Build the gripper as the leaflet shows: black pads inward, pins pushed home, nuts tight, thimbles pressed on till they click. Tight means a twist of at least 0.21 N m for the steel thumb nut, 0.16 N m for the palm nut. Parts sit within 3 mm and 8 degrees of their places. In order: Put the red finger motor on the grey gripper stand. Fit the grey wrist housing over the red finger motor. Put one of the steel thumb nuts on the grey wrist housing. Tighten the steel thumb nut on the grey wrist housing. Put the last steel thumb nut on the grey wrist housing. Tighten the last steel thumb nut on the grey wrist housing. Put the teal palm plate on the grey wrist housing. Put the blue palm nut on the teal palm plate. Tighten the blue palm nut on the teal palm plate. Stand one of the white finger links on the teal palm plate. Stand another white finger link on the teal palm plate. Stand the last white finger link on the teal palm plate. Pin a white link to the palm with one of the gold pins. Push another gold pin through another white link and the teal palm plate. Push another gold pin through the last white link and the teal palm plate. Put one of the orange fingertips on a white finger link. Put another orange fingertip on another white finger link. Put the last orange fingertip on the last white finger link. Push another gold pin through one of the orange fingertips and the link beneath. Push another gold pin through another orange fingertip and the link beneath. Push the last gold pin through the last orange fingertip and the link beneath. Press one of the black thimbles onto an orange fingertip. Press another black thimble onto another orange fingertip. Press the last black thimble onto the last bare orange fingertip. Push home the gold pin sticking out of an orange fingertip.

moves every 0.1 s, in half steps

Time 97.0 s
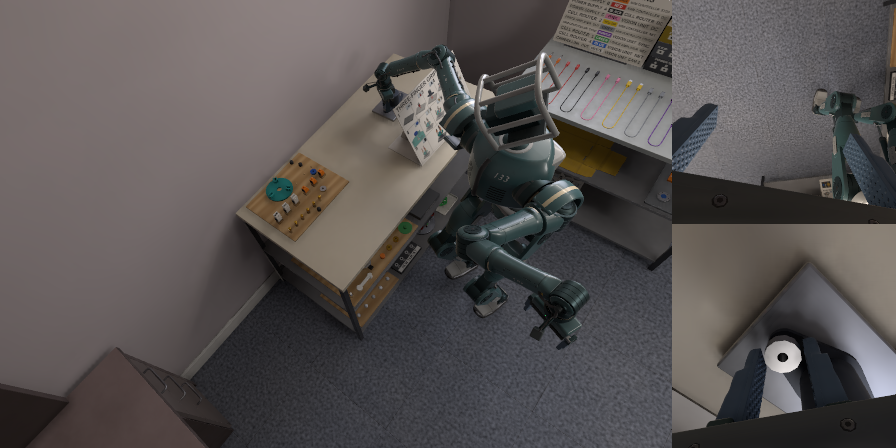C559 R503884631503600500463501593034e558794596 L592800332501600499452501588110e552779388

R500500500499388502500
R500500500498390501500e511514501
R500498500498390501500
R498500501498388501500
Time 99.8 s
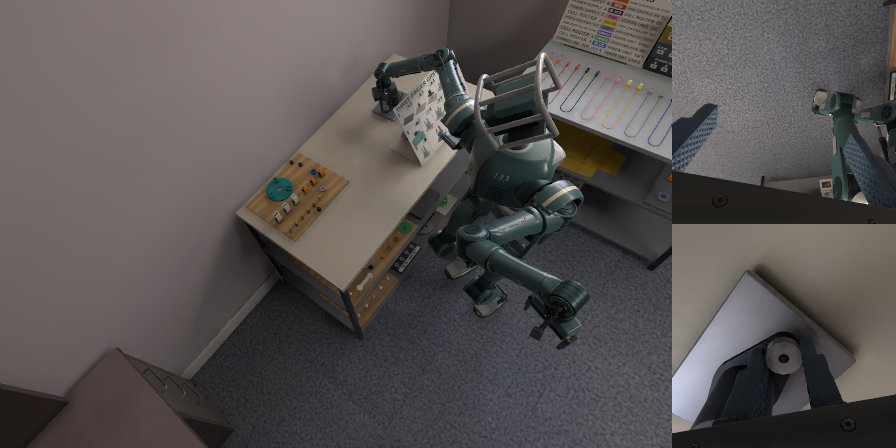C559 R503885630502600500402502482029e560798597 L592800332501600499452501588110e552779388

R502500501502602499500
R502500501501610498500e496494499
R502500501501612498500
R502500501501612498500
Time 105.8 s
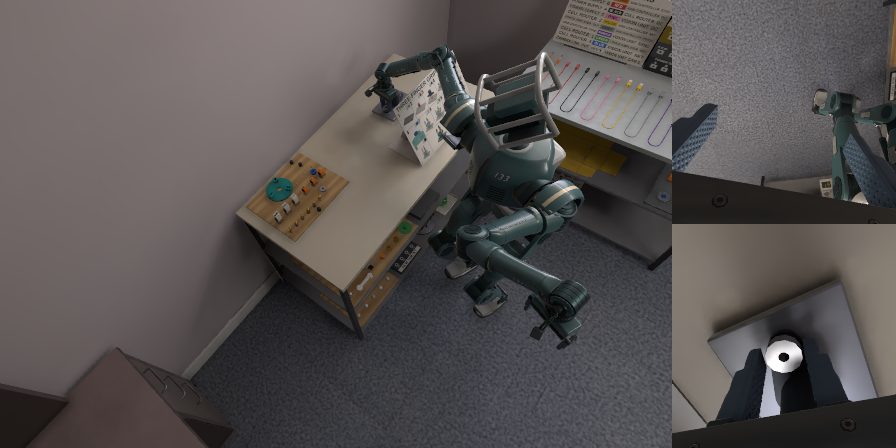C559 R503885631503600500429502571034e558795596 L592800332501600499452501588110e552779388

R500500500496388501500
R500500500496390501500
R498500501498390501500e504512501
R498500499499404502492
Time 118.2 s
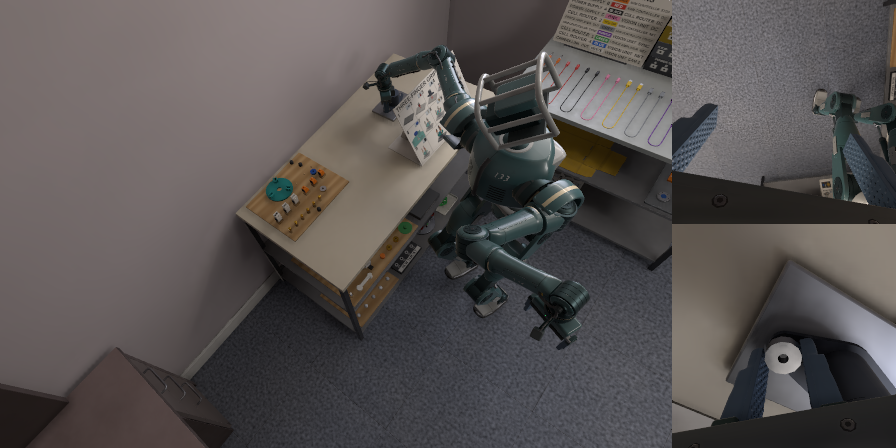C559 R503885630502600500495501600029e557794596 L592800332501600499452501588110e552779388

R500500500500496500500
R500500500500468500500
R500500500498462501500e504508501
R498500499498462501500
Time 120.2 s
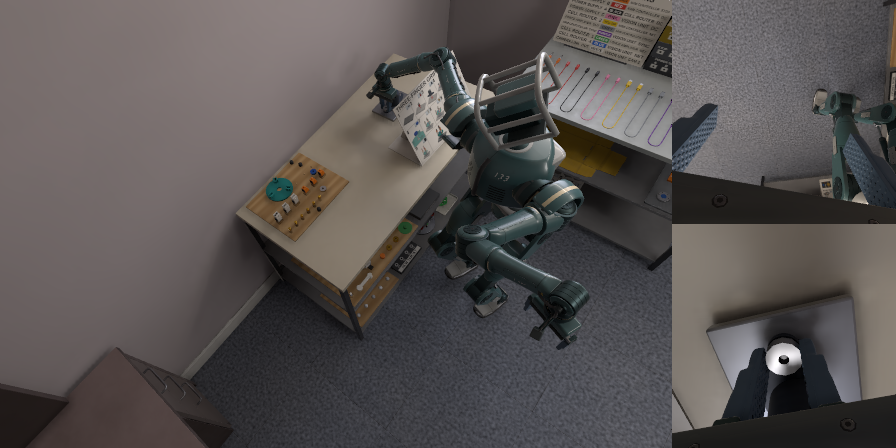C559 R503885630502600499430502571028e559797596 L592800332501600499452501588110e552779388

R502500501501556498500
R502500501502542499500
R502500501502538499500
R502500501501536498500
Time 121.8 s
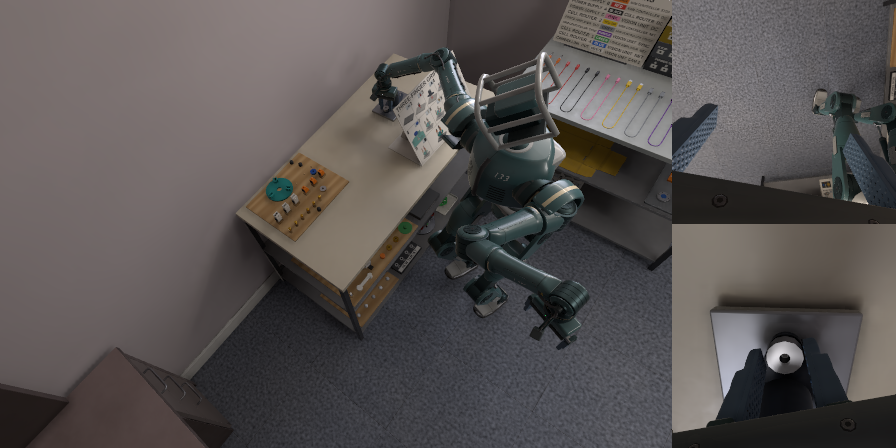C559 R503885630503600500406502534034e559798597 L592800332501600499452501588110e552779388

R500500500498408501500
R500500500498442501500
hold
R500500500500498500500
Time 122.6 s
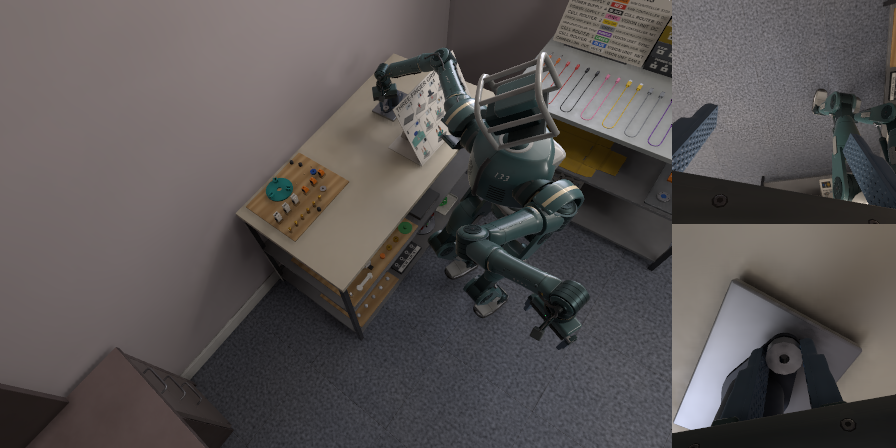C559 R503885630502600499400502496029e559798596 L592800332501600499452501588110e552779388

R502500501502594499500
R502500501501598498500
R502500501501598498500
R502500501501598498500e494494500
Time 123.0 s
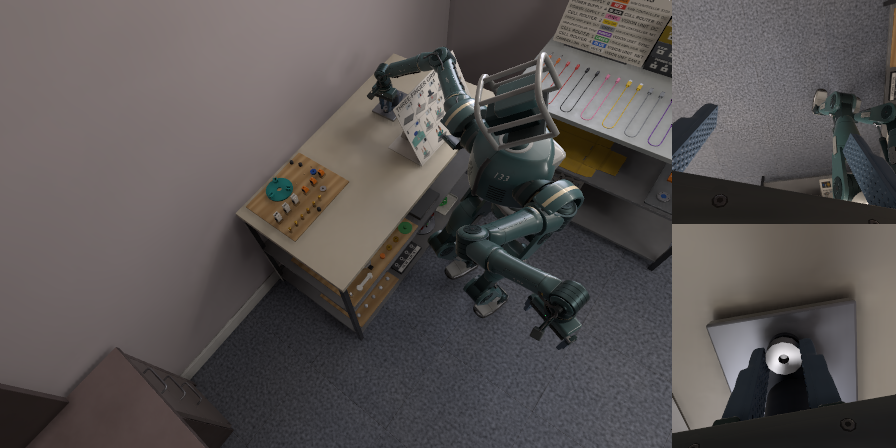C559 R503885630502600499420502559028e558796596 L592800332501600499452501588110e552779388

R502502501501598498500
R502502501503598497500
R502502501503598497500e494494500
R502502501502584499506
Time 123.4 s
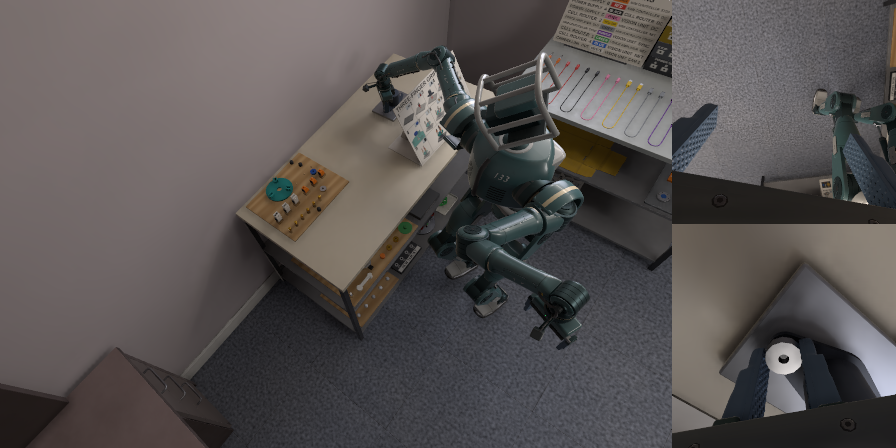C559 R503885630503600499488501599028e557795596 L592800332501600499452501588110e552779388

R502502501500512500500
R502500501500436500500
R498500501498396501500
R498500501498388501500e509516502
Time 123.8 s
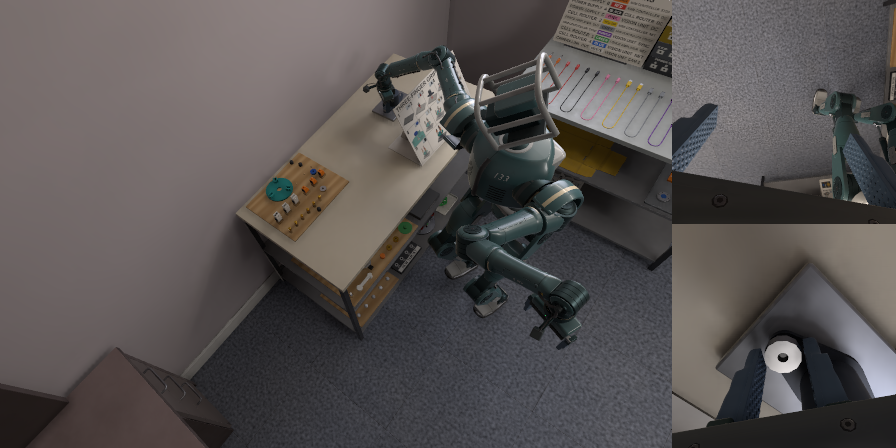C559 R503885631502600499463501593034e558795596 L592800332501600499452501588110e552779388

R500500500498388501500
R500500500498390501500
R500500500498390501500
R499500498496388501500e506510500
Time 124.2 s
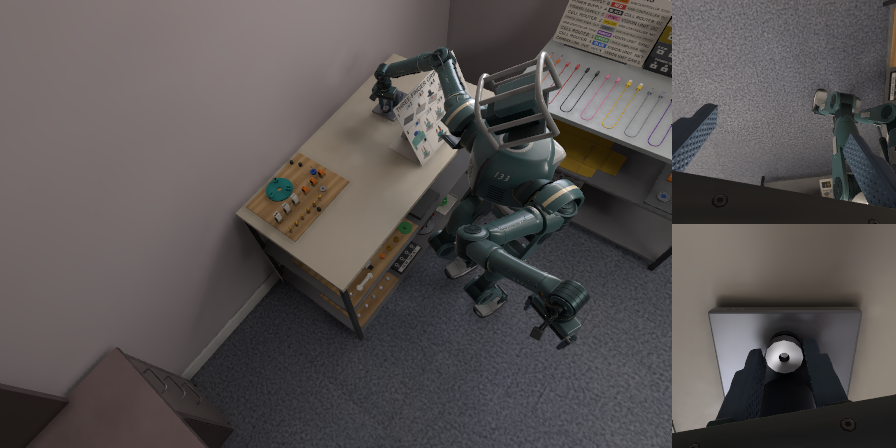C559 R503886631503600500407503536034e559797596 L592800332501600499452501588110e552779388

R500500500496388501500
R500498500499404502492
R500498500501480502500e505504503
R500500500502562499500
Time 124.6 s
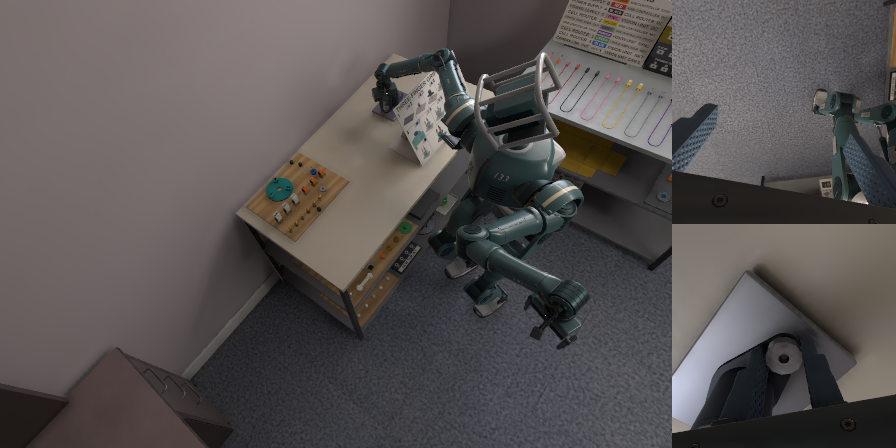C559 R503885630502600500402502481029e560799597 L592800332501600499452501588110e552779388

R502502501501604498500
R502502501501612498500e496494499
R502502501501612498496
R502502501501612498500
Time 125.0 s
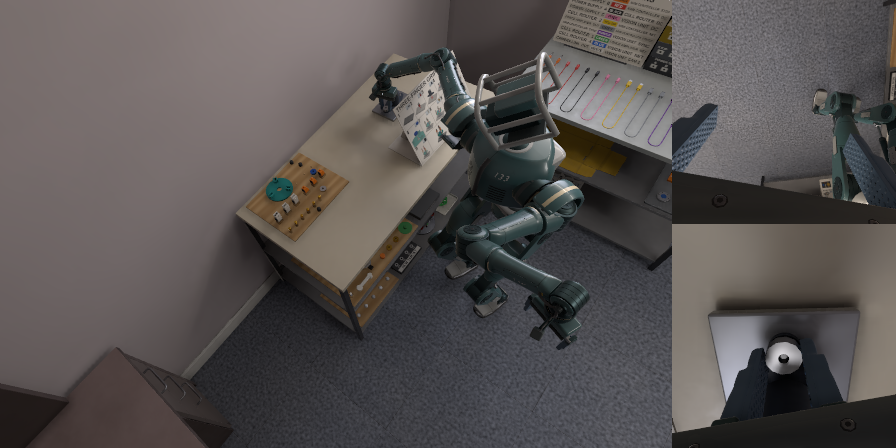C559 R503885631502600499417502556029e559798596 L592800332501600499452501588110e552779388

R502502499501612498500
R499500498501612498500e496494499
R499500498504612499500
R501500502500482500500
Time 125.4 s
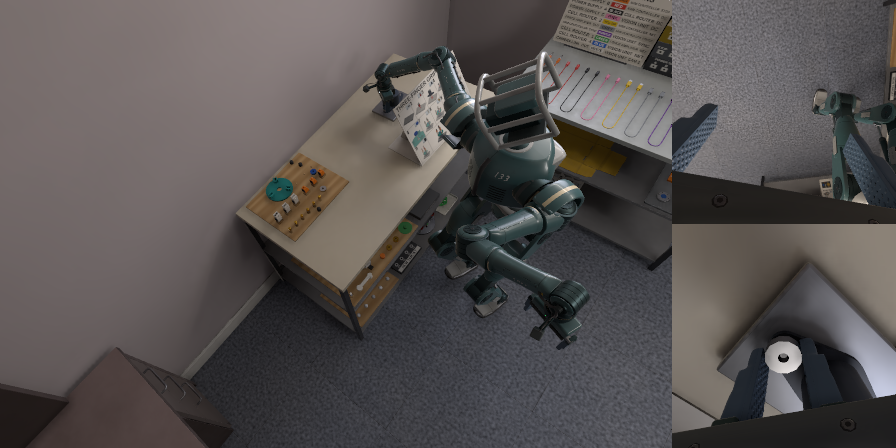C559 R503885630502600500484501599029e558795596 L592800332501600499452501588110e552779388

hold
hold
hold
R500500500
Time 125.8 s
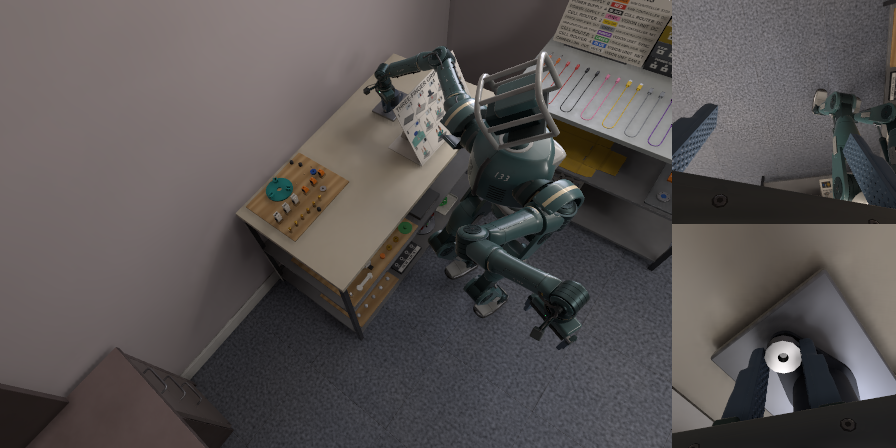C559 R503885631503600499457502590028e558796596 L592800332501600499452501588110e552779388

R500500500500500500490
R500500500500500500490
R500500500500500500490
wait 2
R500500500500504500500
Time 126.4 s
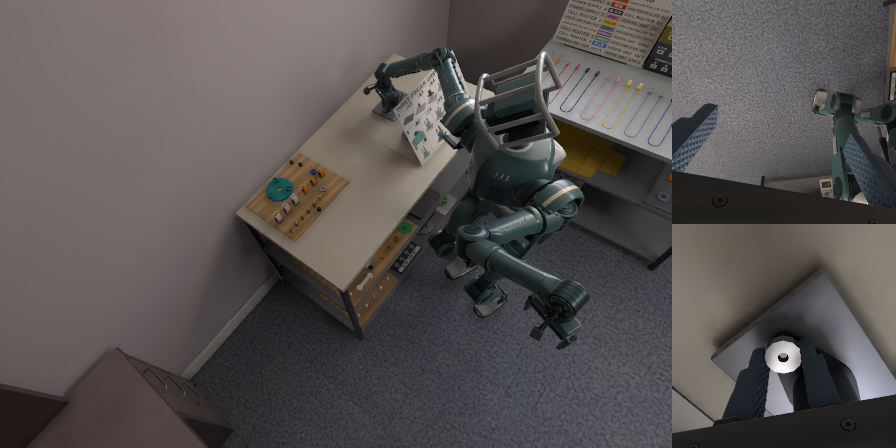C559 R503885631503600499458502591027e558796596 L592800332501600499452501588110e552779388

R500500500500510500500
R500500500500514500500
R500500500500516500500
R500500500500516500500
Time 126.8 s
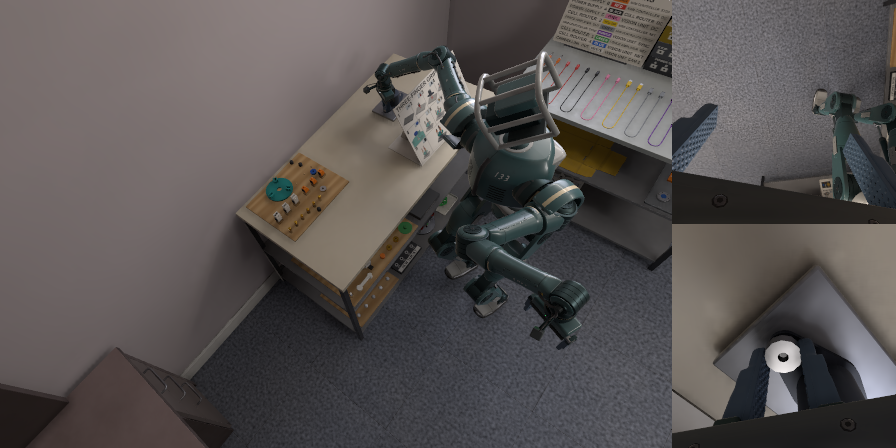C559 R503885631502600500466501594027e558795596 L592800332501600499452501588110e552779388

R500500500499516498500
R500500500499512498500
R500500500500508500500
R500500500500508500500
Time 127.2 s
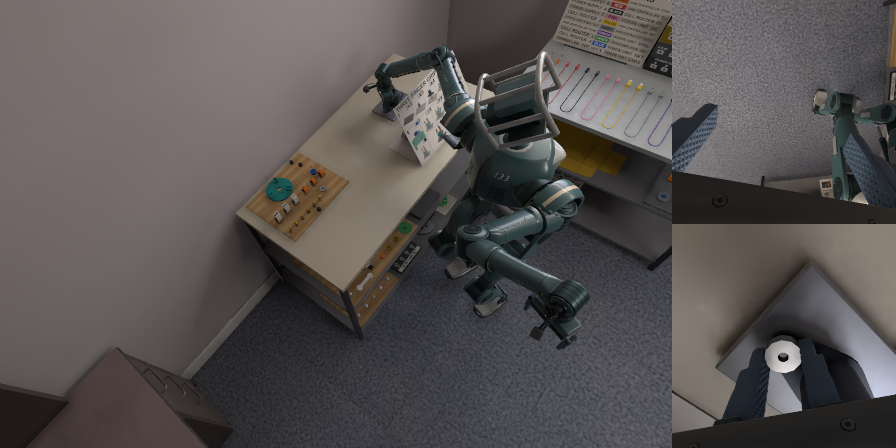C559 R503885631503600500472501596027e558795596 L592800332501600499452501588110e552779388

R500500500500508500500
R500500500500506500500
R500500500500506500500
R500500500500500500500
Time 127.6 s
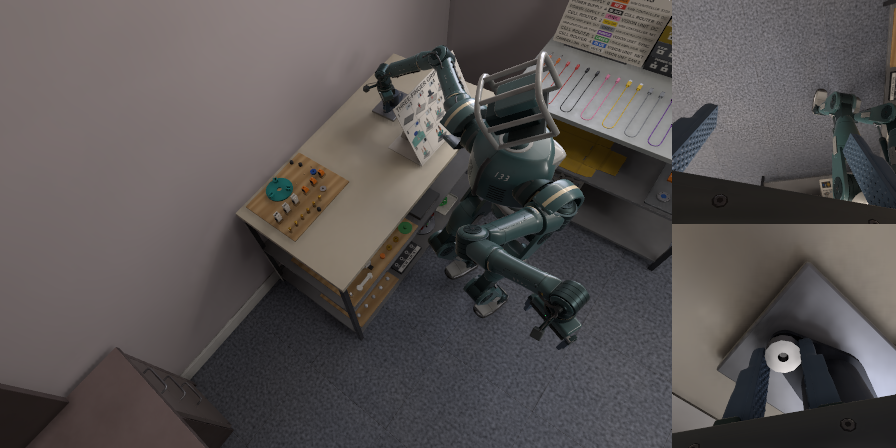C559 R503885631502600500475501597027e558795596 L592800332501600499452501588110e552779388

hold
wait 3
R500500500500498500515
R500500500500498500510
hold
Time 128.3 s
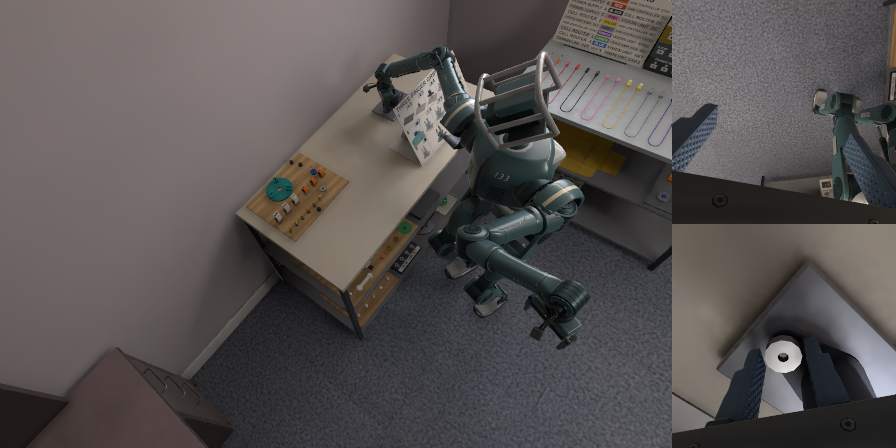C559 R503885631502600500474501597037e558795596 L592800332501600499452501588110e552779388

hold
hold
hold
R500484500
R498468499
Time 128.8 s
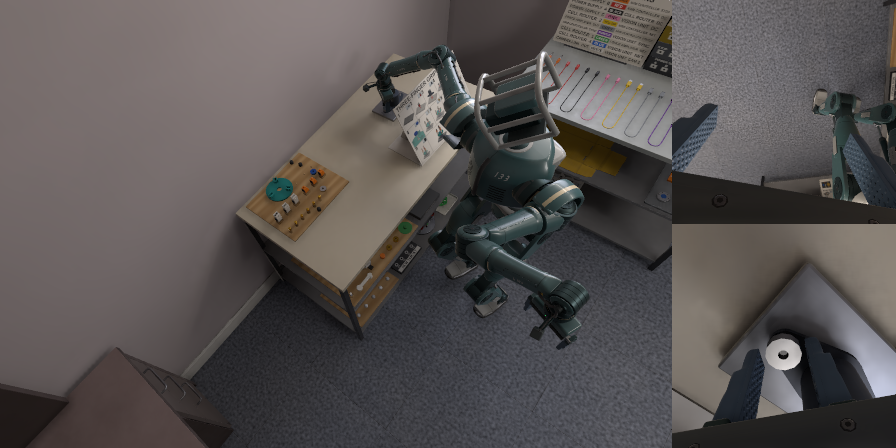C559 R503883631502600500474501597037e558794596 L592800332501600499452501588110e552779388

R489456484500504500500
R477450465500512500500
R460444443500530500500
R446440422500546500506e491476497
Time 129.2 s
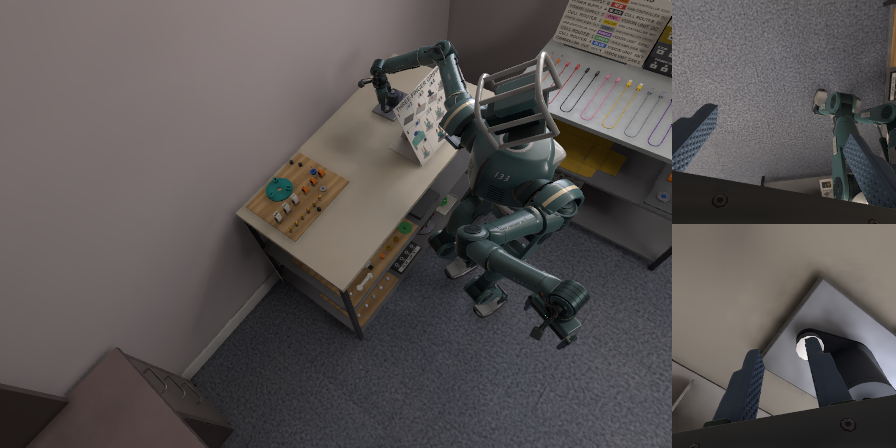C559 R496872622502600500489501599037e560789596 L592800332501600499452501588110e552779388

R436440408499556498500e482482495
R434444403501560498500e474490495
R434450403502560499500
R431452401500558500500
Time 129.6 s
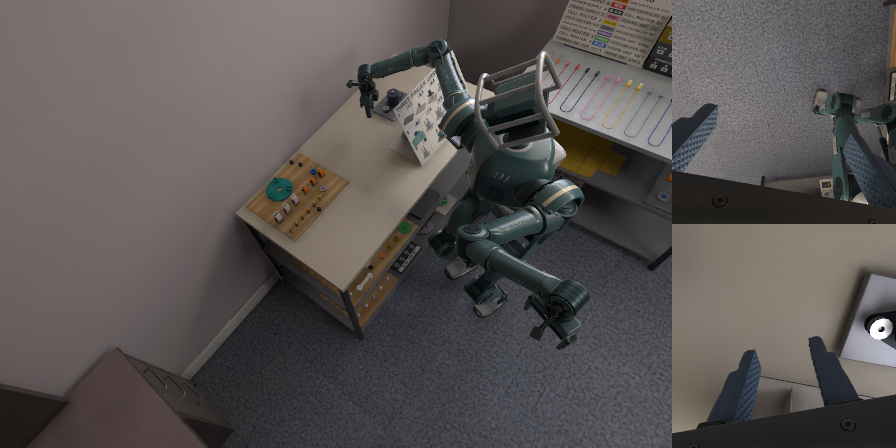C559 R482860601502600500531499595043e554786595 L592800332501600499452501588110e552778388

R429456402500558500500
R429460400500558500500
R428466398500560500500
R428468398500560500500
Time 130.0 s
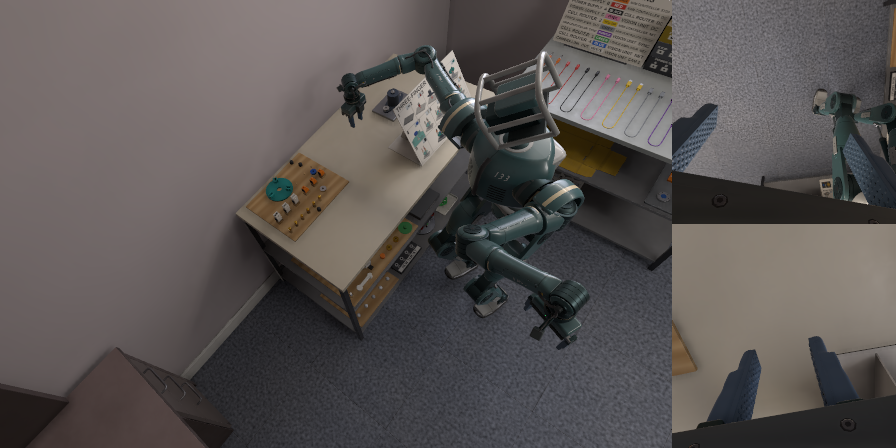C559 R467852580501600500568499573043e541789592 L592800332501600499452501588110e552779388

R428474396500558500500
R428480396500558500500
R427488394500558500500
R425494395500560500500
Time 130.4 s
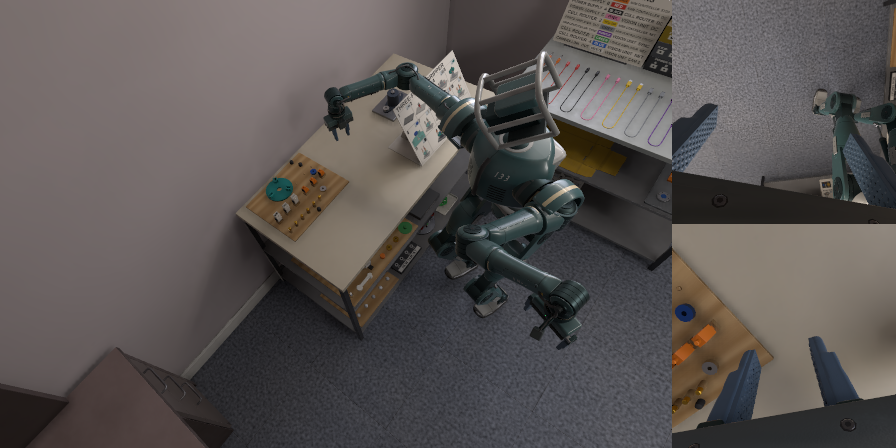C559 R451848557501600500592499539043e523799584 L592800332501600499452501588110e552779388

R425506395500558500500e412540428
R428520396502554501500
R431538401502542501500
R436558408500528500500
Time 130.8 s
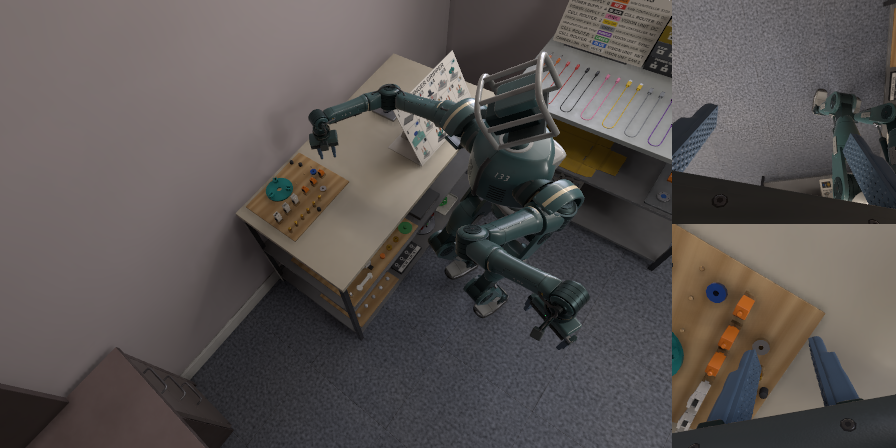C559 R436854536501600500600499504043e505807567 L592800332501600499452501588110e552779388

R444580423498514501500
R456596436
R471596458501502502500
R481586478
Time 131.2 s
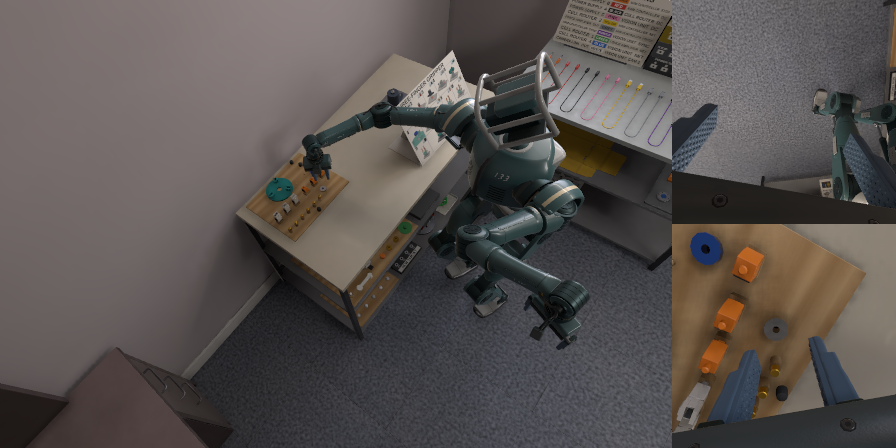C559 R427873524501600500600499500043e497814551 L592800332501600499452501588110e552779388

R491566492
R497548497
R498538499
R498534499
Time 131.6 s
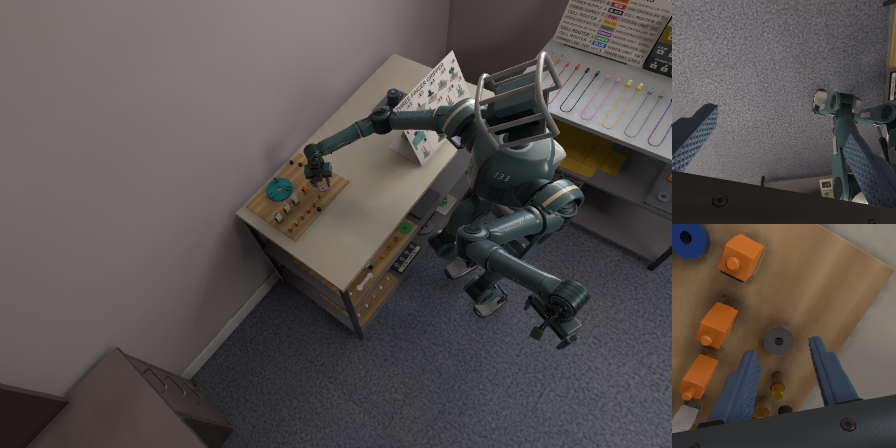C559 R426883523501600500600499500043e496819547 L592800332501600499452501588110e552779388

R500522500
R500508500
R500500500
hold
R499502502500502500500
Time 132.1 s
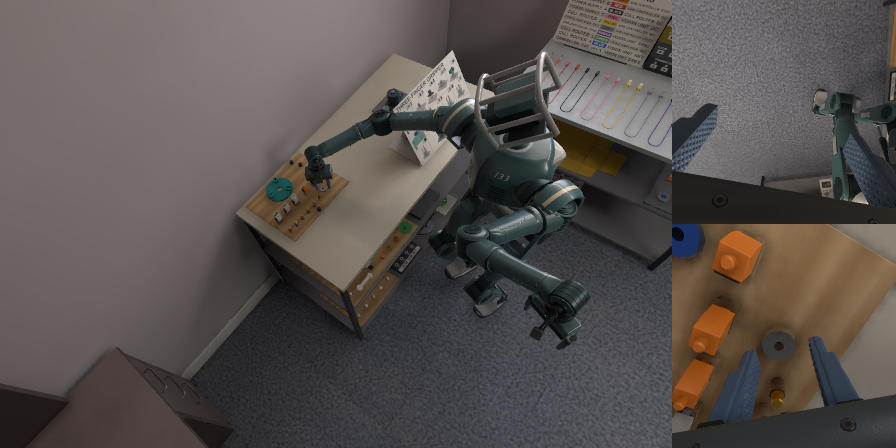C559 R426885523501600500600499500043e496820547 L592800332501600499452501588110e552779388

R497510503500514500500
R493520504501524502500
R495524504502518501500
R498522501502508499500
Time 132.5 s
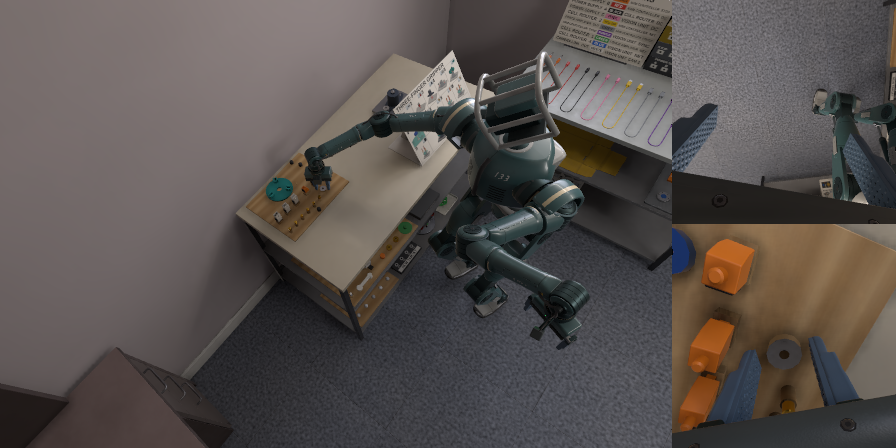C559 R425888524500600501599500488043e496821545 L592800332501600499452501588110e552779388

R500512500500502500500
R500504500
hold
R500500500500500500478
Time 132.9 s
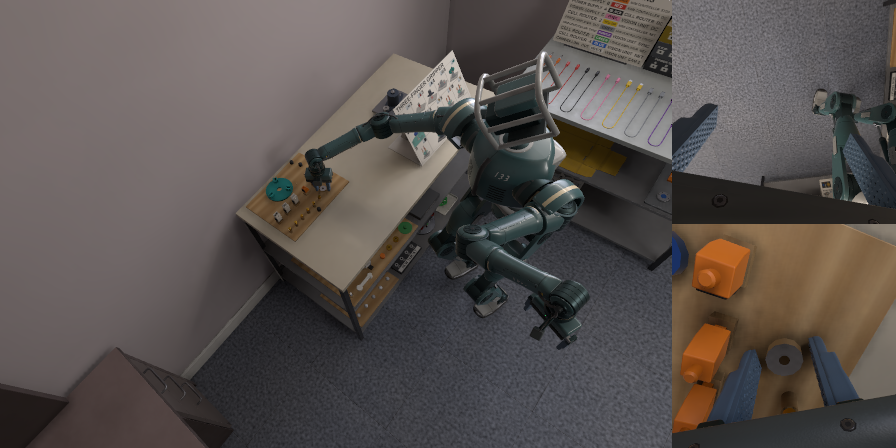C559 R425890524500600501599500487043e496822544 L592800332501600499452501588110e552779388

hold
hold
hold
hold
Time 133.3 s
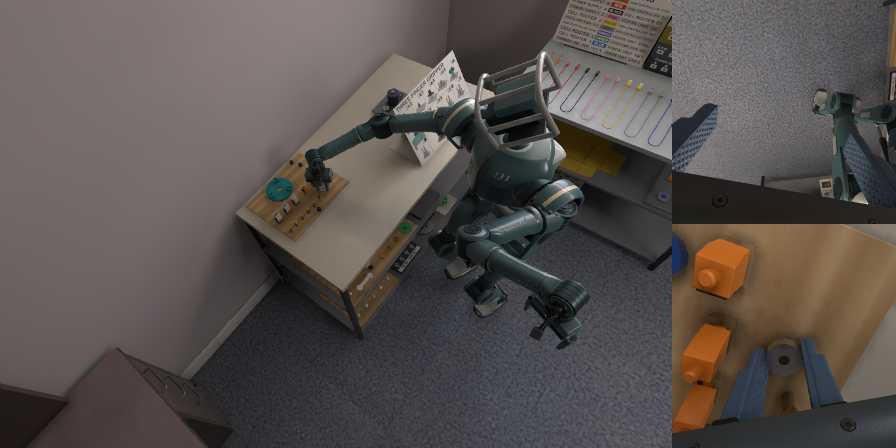C559 R425890524500600501599500487029e496822544 L592800332501600499452501588110e552779388

hold
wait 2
R499474498
R499444496500498500500
R498410501
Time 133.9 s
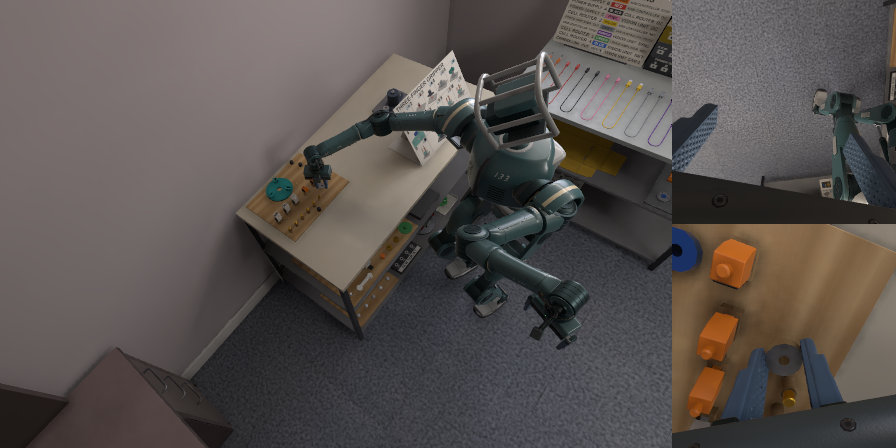C559 R425882523500600501599500488029e496820546 L592800332501600499452501588110e552779388

R499392511498500501500
R506386534
R514392556497502503500
R526410582497502503500
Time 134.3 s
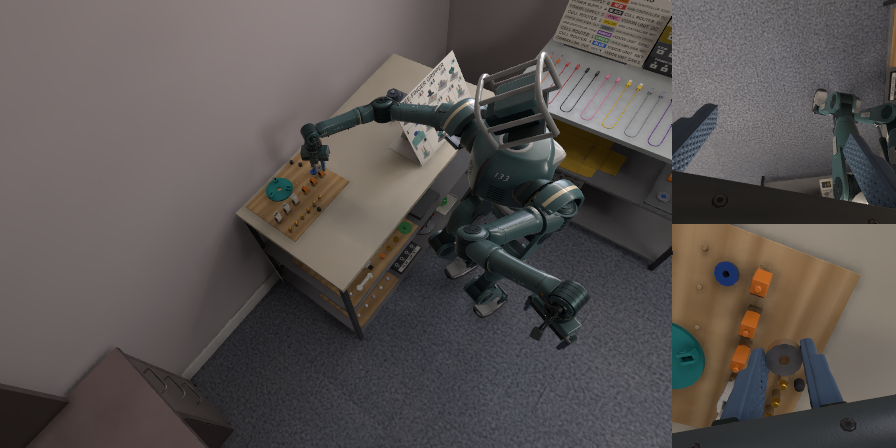C559 R427859532498600499599502487029e498811555 L592800332501600499452501588110e552779388

R538432599497502503500
R549452609497502503500
R556468613496502501500
R561480614496502501500
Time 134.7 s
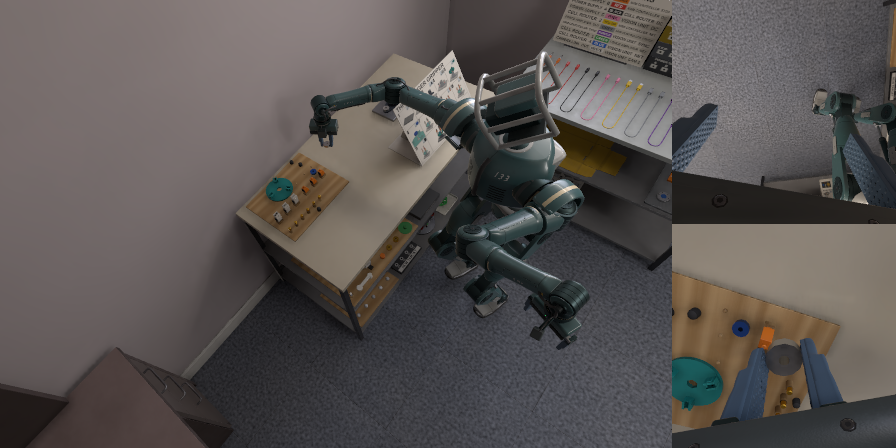C559 R436850552496600497599504486029e510805573 L592800332501600499452501588110e552779388

R564488612
R568494611498500501500
R572498610498500501500
R574500610
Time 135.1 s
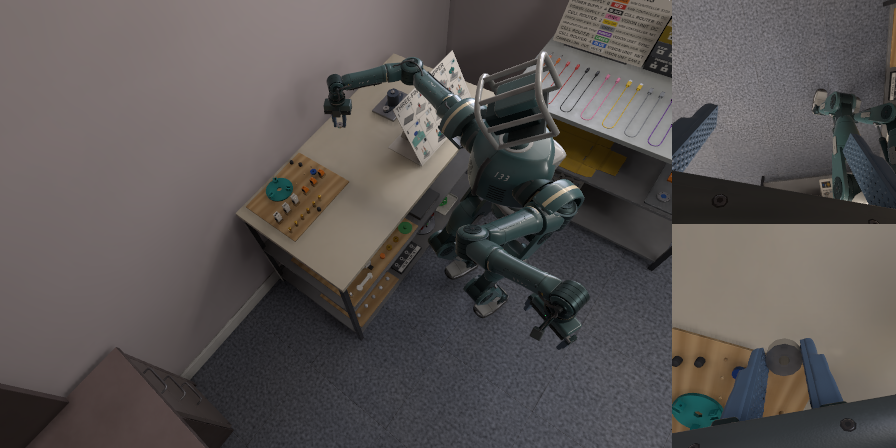C559 R453848579495600495599505485029e528796587 L592800332501600499452501588110e552779388

R576502609e579462535
R577506607
R579508604499502498500
R581510605501504498500
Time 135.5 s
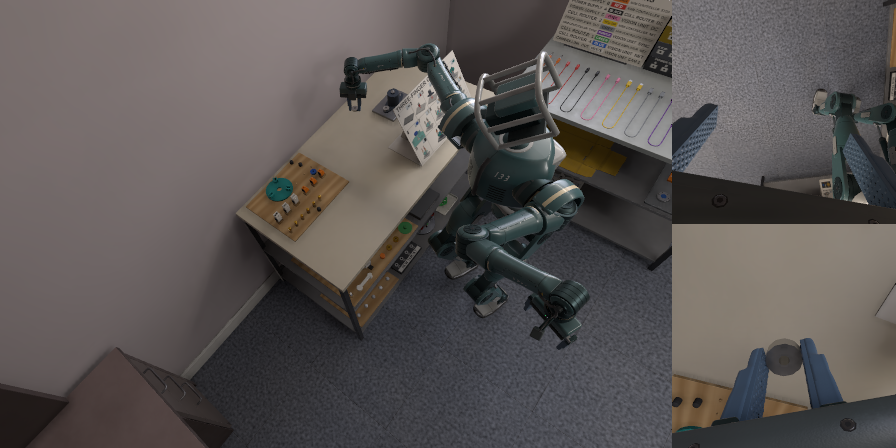C559 R470849601495600495599504484029e544788593 L592800332501600499452501588110e552779388

R582510603501506498500
R584514602501508496500e552488508
R584516600501508496500e543496506
R585518598501510498500e541498505
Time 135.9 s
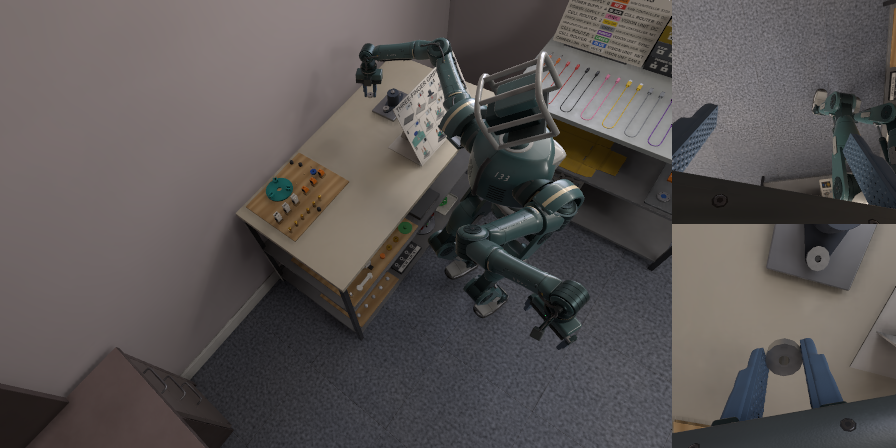C559 R488852623497600496598502479029e555785595 L592800332501600499452501588110e552779388

R587520597503510497500e535502504
R588524595503512495500e526512505
R588530595503512495500
R589538590503514497500
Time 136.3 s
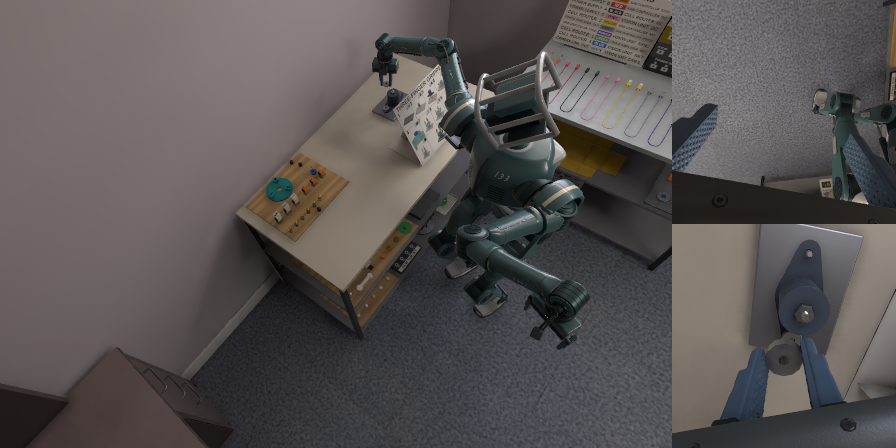C559 R507858643500600497595500470029e561787596 L592800332501600499452501588110e552778388

R585546583503516497500
R572558566503514495500
R553570547505512494500
R527568521505508496500
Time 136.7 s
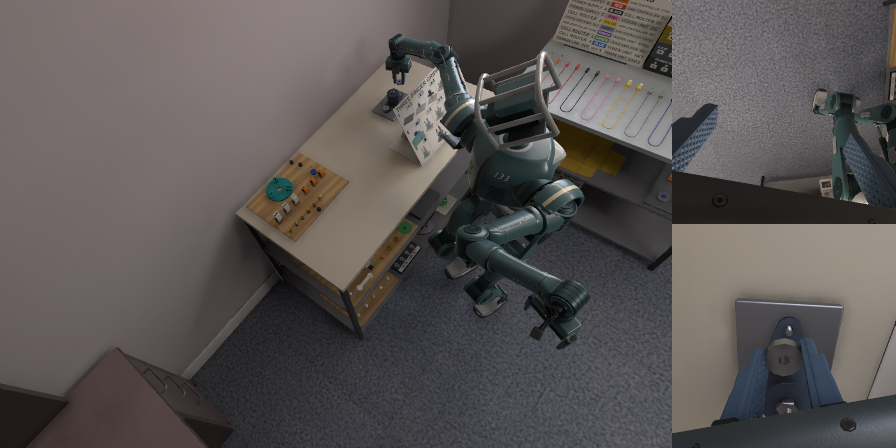C559 R522871656502600499592498461029e561795596 L592800332501600499452501588110e552779388

R504556499502504499500e498530501
R492542488e499522502
R490532486e496516499
R491518490
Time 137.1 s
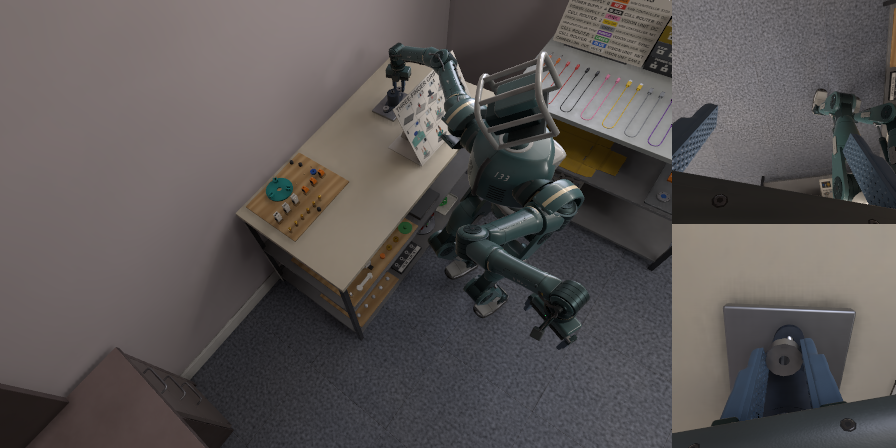C559 R520880654502600499592498460029e560800597 L592800332501600499452501588110e552779388

hold
hold
hold
R500500500
R504504499
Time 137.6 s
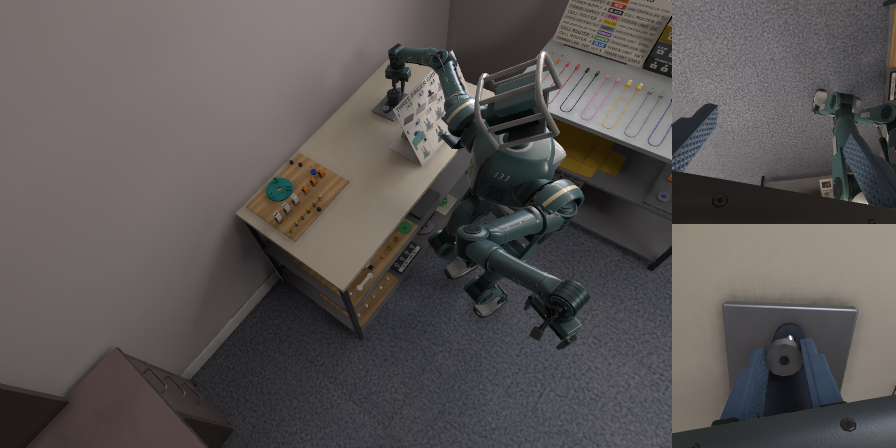C559 R520880653502600499592498460029e560800597 L592800332501600499452501588110e552779388

R506508498501502502500
R506508500501502504500
R506508498501500504500
R504510499
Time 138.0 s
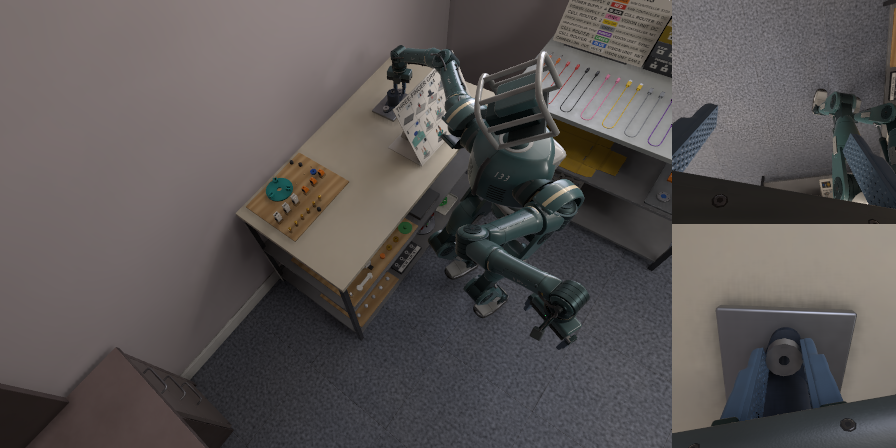C559 R521882653500600500591500459029e562800597 L592800332501600499452501588110e552779388

R502510499
R500510500
R500508500
R501506502
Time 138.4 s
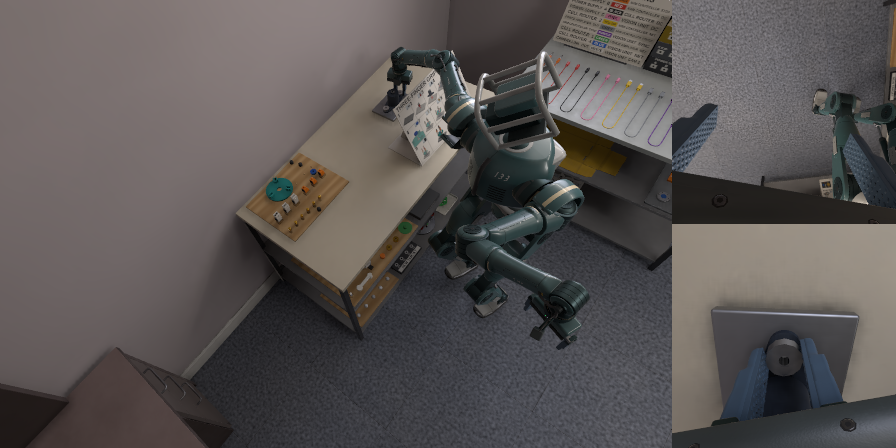C559 R521884653500600500591500460029e562801597 L592800332501600499452501588110e552779388

R501502502
hold
hold
R500500500
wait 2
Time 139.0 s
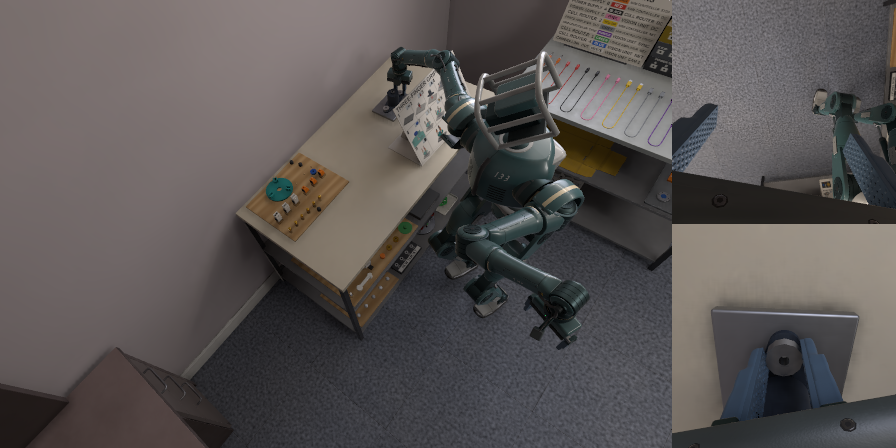C559 R521884653500600500591500460029e562801597 L592800332501600499452501588110e552779388

hold
R501502502500536500505
R501502502500572500500
R501502502502586499500
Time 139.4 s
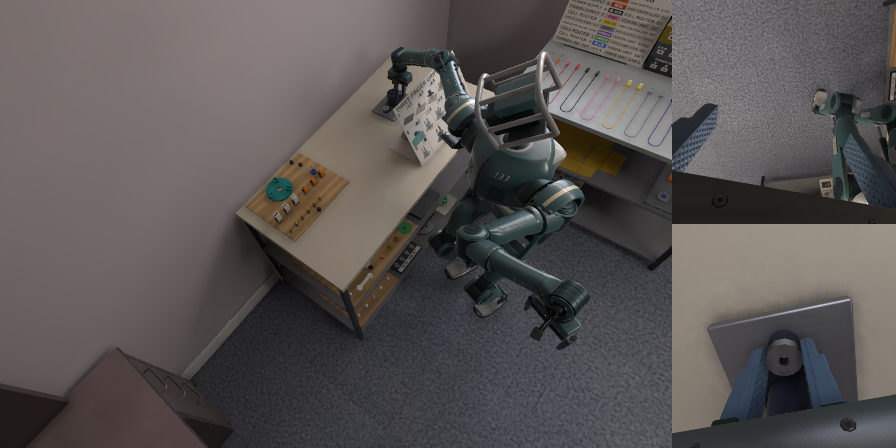C559 R521884653500600500573500432029e561800597 L592800332501600499452501588110e552778388

R501502502500588500500
R501502502500588500500
R501504502500588500500e496496501
R501504502499588498500
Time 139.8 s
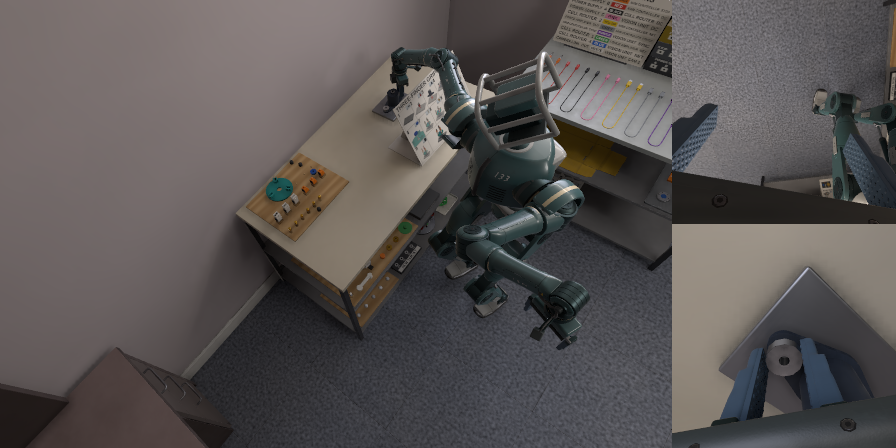C559 R521884653500600501518501402029e560798597 L592800332501600499452501588110e552779388

R501504502499576498514
R501504502500508500504
R501502502500434500500
R500498500500396500500e511514501 Le500500500
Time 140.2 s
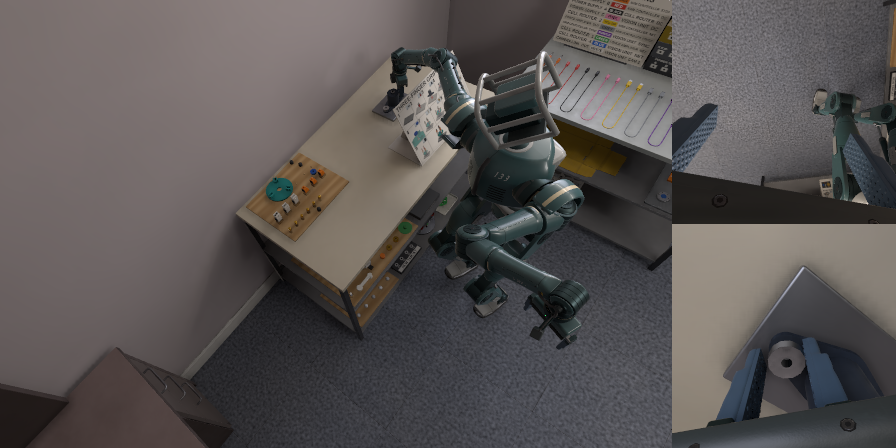C559 R522885653500600500527500404033e560798597 L592800332501600499452501588110e552779388

R500498500500388500500
R500500500501388502500
R500500500502390501500
R500500500502390501500
